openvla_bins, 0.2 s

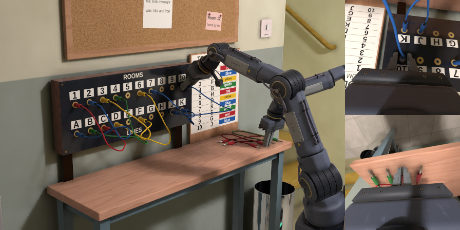R 401 120 2086, -16 89 43, -78 15 -61, 5. L 55 -116 1953, -52 52 68, -72 17 -68, 26. Base. Camera 630, 0 -97 -24

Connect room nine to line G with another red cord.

122 118 132 128 127 128 0 131 119 123 128 128 128 59 128 128 128
